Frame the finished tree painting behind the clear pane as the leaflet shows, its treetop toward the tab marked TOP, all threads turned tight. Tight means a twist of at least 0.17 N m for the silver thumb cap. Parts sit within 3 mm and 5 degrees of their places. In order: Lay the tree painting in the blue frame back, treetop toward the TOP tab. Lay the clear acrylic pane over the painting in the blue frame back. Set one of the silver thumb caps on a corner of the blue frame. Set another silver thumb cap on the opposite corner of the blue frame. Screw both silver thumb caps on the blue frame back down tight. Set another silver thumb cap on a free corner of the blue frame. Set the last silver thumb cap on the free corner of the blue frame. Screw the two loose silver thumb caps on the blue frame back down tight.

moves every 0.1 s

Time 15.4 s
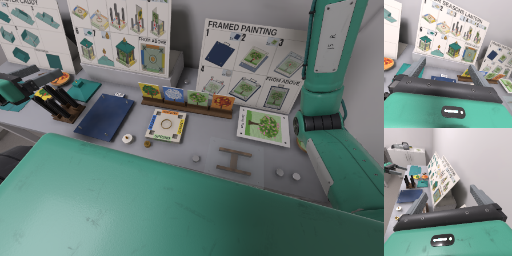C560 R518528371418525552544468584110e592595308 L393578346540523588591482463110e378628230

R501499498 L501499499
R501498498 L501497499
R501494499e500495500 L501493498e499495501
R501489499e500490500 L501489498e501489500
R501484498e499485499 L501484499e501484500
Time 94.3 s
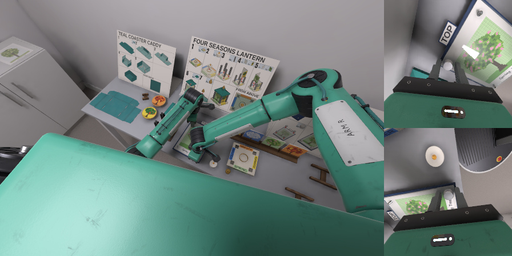C560 R508687316500600500449500414035e580574317 L503687366501600500480500402035e444645295

L500499499500500500500
R501499499500501500465 L500499499500500500465
hold
R500500499
hold
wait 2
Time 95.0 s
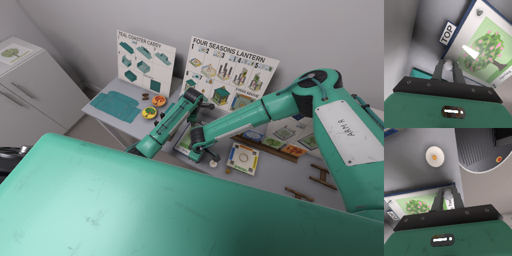C560 R508687316500600500449500414024e580574317 L502687366501600500480500402024e444645295

R500500499501522500500 L500499499500522500500e488495513
R500500499501545500500 L501499499500545500500
R500500500500553500500 L500499499500552500500
R500500500500554500500 L500499499500552500500
R500500501501554500500 L500499498500552500500
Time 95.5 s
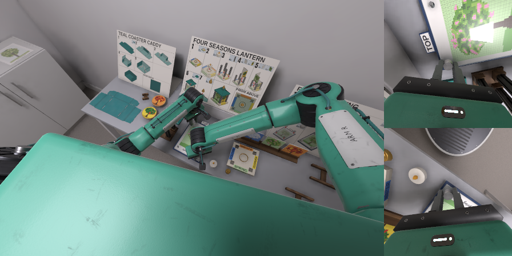C560 R508686316500600500402500482024e585581314 L503687366501600500414501449024e434641303

R500500501501554500500 L500499498500552500500
R501499501500554500500 L500499498500552500500e483484522
R501499501500554500500e510518490 L500499498500552500500
R500499501501554500500 L500499498500553501500
R500499500501553500500 L500499498500553501500
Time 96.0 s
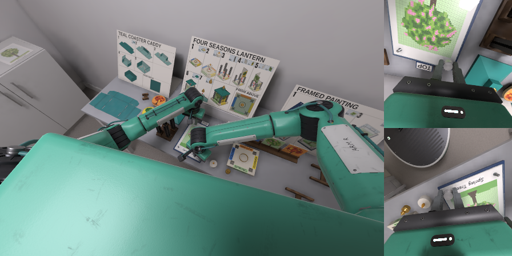C560 R508687316500600500427500568024e591592308 L503687366501600500407500537024e425632314

R500499500500553500500 L500499498500552500500
R501499500500553500500 L500499498500552500500
R500499499500553500500 L500499498500552501500
R500499499500553500500 L500499499500552501500
R500499498500553500500 L500499499500552500500
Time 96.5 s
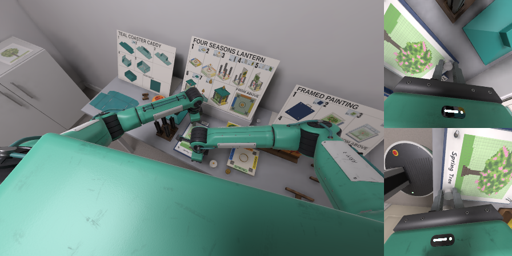C560 R508687317500600500530500595024e595605300 L503687366500600500492500600024e420624322

R500499498500553500500 L500499499500552500500
R500499497500554500500 L500499500501552500500
R500499497500554500500e501520484 L500499500501552500500
R500499497500553500500 L500499500500551500500
R500499497500553500500 L500499500500551500500
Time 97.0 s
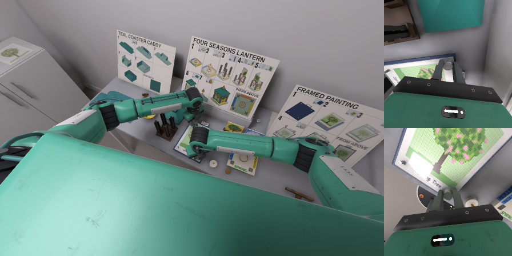C560 R508687317500600500594500533024e596617291 L503687366500600500573500568024e418616329

R499499497500553500500 L500499500501552500500
R499499497500553500500 L500499501501552500500
R500499497500553500500 L501499501501552500500
R500499497500553500500 L501499501501552500500e502484512
R500499498500553501500 L501499501501552500500
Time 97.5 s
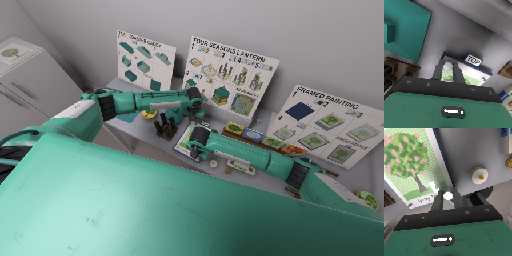C560 R508687317500600501570500428024e593629279 L503687366500600500594500465024e418608335

R499498498500553501500 L501499501501549500500
R499498499500553501500 L500499500501530500500
R499499499500549500511 L500499500500510500511
R499499499500530500500
R500499499500510500500
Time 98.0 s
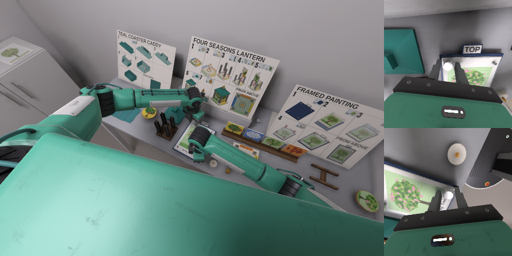C560 R508687316500600500499500400035e586639267 L502687366500600500575500433035e418604338

hold
R500499499500496500500 L501499499501496500500
R500499499500477500500 L501499499501477500500
R500499499500458500500 L501499499500458500500
R500500499500450500500 L501499499500450500500
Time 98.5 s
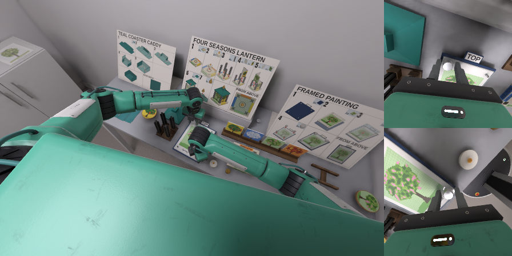C560 R508687316500600500541500409035e589636271 L503687366500600500596500472035e418607336

R500500499500448500500 L500499499500448500500
R500499498500448500500 L500499499500448500500
R500499498499448500500 L500499499500448500500
R501499499499448500500 L500499499501448500500
R501499499500448501500 L500499499501448500500
